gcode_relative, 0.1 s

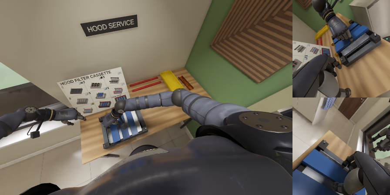R 362 135 83, 1 0 -100, -8 100 0, 25, tips 15 19 124, 15 73 126, 7 45 63, -10 43 56, -22 42 51. L 439 329 137, 0 0 -100, -7 100 0, 40, tips 15 -9 124, 15 -84 126, 6 -44 74, -10 -40 66, -21 -39 60. Base. Head -18 58. Camera 116 -21 747, 50 -16 -85, -31 -95 0

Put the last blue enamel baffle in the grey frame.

T1 G91 G1 X0.3 Y0.1 Z-0.8 A0.2 B-0.1 C0.0 S9.6
T2 G91 G1 X0.0 Y0.0 Z0.0 A0.0 B0.0 C0.0 S39.5
